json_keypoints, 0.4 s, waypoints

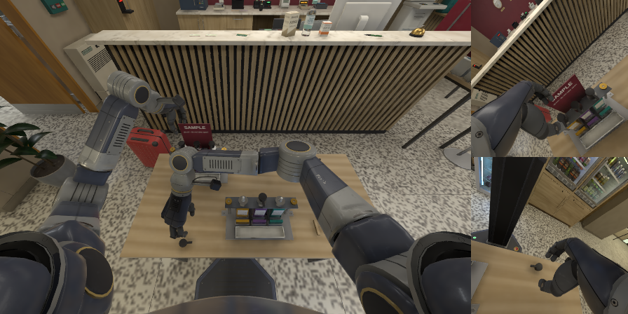R 262 165 160, 0 0 -100, -95 32 0, 47, tips 15 16 124, 24 78 126, 6 78 126, -10 40 66, -22 39 59. L 578 221 314, 0 0 -100, -99 17 0, 48, tips 15 -15 124, 24 -78 126, 7 -78 126, -10 -40 66, -21 -39 59. Base. Head 0 52. Camera 110 2 719, 61 0 -79, 0 -100 0
{"right": {"points": [262.0, 165.1, 279.7, 293.4, 153.7, 159.6, 229.6, 175.6, 159.8], "thumb": [14.7, 15.8, 124.2], "index": [23.7, 78.4, 125.6], "middle": [6.2, 78.1, 125.5], "ring": [-10.0, 40.0, 66.0], "little": [-21.6, 39.3, 59.1]}, "left": {"points": [577.6, 220.6, 433.7, 544.4, 226.5, 313.7, 611.1, 215.1, 313.7], "thumb": [15.1, -15.3, 124.3], "index": [23.9, -78.1, 125.5], "middle": [6.8, -78.0, 125.7], "ring": [-9.9, -39.9, 65.9], "little": [-21.0, -38.8, 59.3]}, "base": [0.0, 0.0, 0.000], "head": [0.001, 0.907]}

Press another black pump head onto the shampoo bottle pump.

{"right": {"points": [221.8, 208.8, 176.7, 255.5, 207.2, 56.7, 188.0, 209.9, 56.7], "thumb": [14.9, 15.7, 124.3], "index": [23.7, 78.5, 125.6], "middle": [6.2, 78.2, 125.5], "ring": [-10.0, 39.9, 65.9], "little": [-21.4, 39.3, 58.5]}, "left": {"points": [577.6, 220.5, 433.7, 544.1, 226.4, 313.7, 611.2, 215.0, 313.7], "thumb": [15.2, -15.1, 124.3], "index": [23.8, -78.6, 125.5], "ring": [-10.0, -40.5, 65.3], "little": [-20.7, -38.8, 59.3]}}
